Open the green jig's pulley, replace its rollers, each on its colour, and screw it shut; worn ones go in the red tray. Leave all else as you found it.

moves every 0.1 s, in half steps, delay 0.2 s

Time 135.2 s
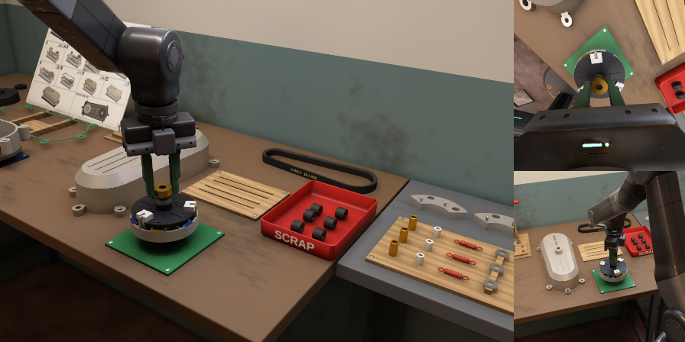C525 R461600436500600500597500525031e426475381

R498498498500492500500
R498498498500452500500
R498498500500408500500
R500498500500388500500
R500498498500384500500
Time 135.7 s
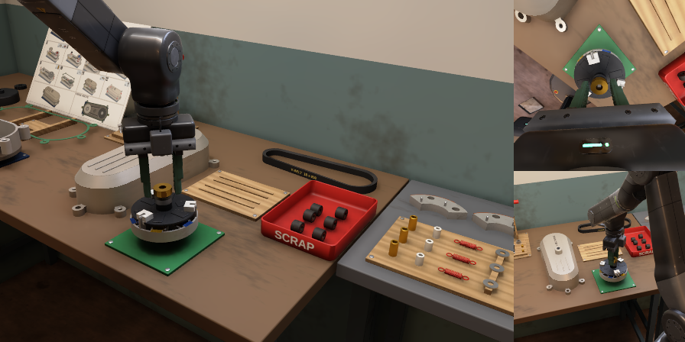C525 R461600436500600500590500543039e426475381

R499500496500384500500
R498500498500384500500
R498498498500384500500
R500498498500384500500
R500498498500384500500
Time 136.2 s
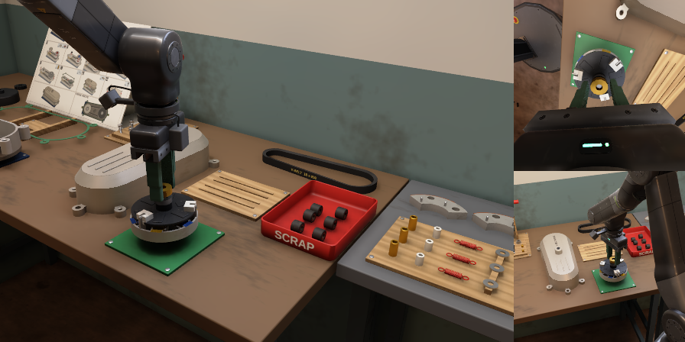C525 R461600436500600500503500600039e426475381

R500498498500384500500
R498498498500384500500
R498500498500384500500
R500500498500384500500
R500498498500384500500
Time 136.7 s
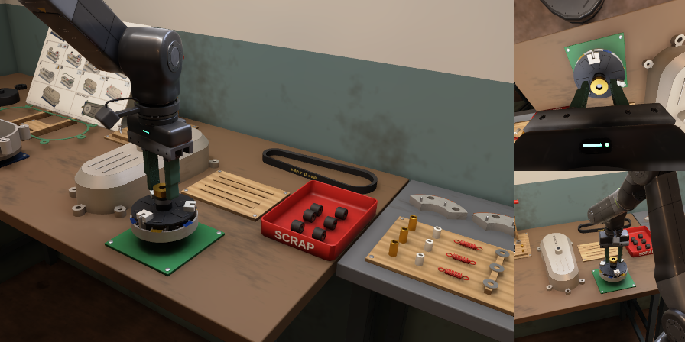C525 R461600436500600500408500539039e426475381

R500498498500384500500
R498498498500384500500
R498498498500384500500
R500498498500384500500
R499500496500384500500
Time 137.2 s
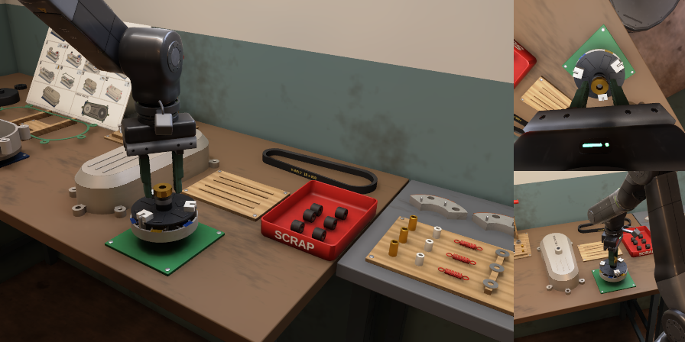C525 R461600436500600500416500445039e426475381

R499500496500384500500
R498498498500384500500
R498498498502386500500
R500498498502386500500
R500498498500392500461
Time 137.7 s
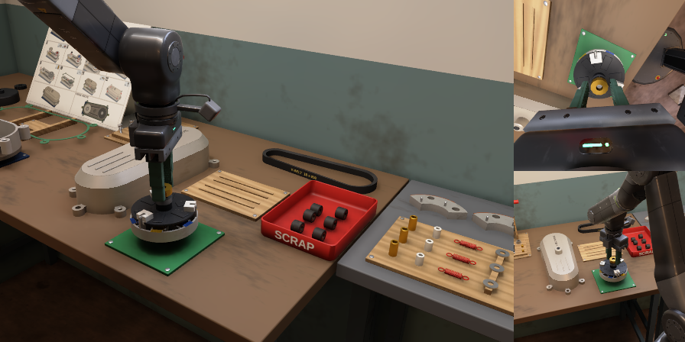C525 R461600436500600500510500401039e426475381

R500498500500432500500
R498500498500476500500
hold
hold
hold
